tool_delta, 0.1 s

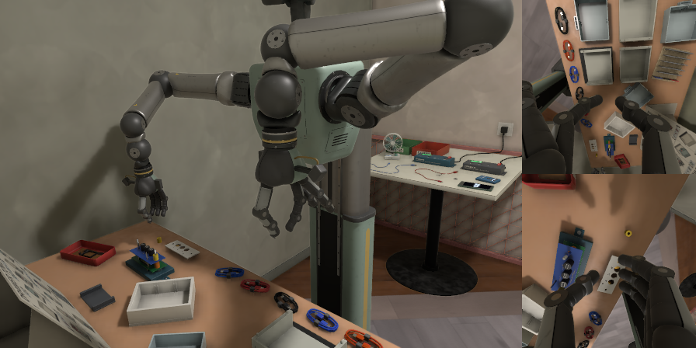R -392 503 1180, 4 100 7, 32 -8 94, 28, tips 0 -24 145, 23 22 147, 0 22 147, -23 22 147. L 23 300 625, -1 100 -1, -79 -1 -61, 18, tips 0 18 145, 23 -103 129, 0 -17 147, -23 -103 129. Base. Camera 645, -2 30 95, 100 5 0

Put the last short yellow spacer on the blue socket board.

R527541514501503473499t500500500i500500500m500500500r500500500 L500500500500500500501t500500500i500500500m500499500r500500500 B500500500
